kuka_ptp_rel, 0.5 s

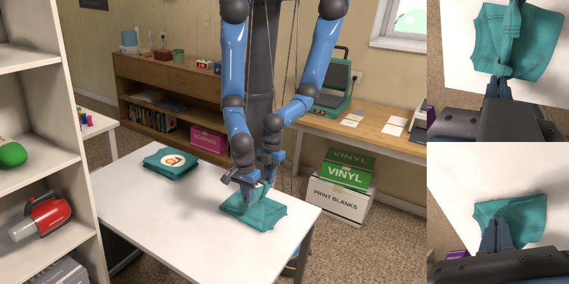R joints 14 9 87 9 -97 -138, 483 -279 111, 1 16 -99, -82 -57 -10, 6. L joints -52 17 76 -6 -86 -3, 399 -158 112, 16 -4 -99, -81 -57 -11, 7. Torso joints 823. Base. Camera 1329 -667 823, -84 26 -47, 28 96 2

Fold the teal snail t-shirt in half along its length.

R: PTP_REL {A1 -0.11, A2 -0.09, A3 -0.68, A4 -0.01, A5 0.80, A6 -0.02}
R: GRIP(6.2)
L: PTP_REL {A1 0.05, A2 -0.11, A3 -0.65, A4 -0.02, A5 0.78, A6 0.03}
L: GRIP(6.4)
SET_torso({t1 -10.5})
